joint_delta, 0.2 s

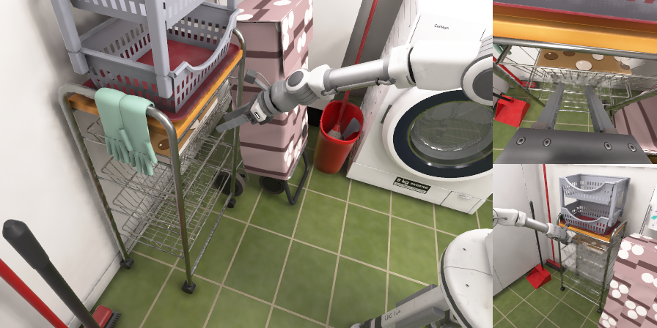R joints 7 51 -9 74 65 15 112, 786 -127 708, 75 0 -66, 0 -100 0, 42. Torso joints 16. Camera 546 506 1258, 18 -67 -72, -94 -33 8

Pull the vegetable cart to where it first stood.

R477449536584524441475500
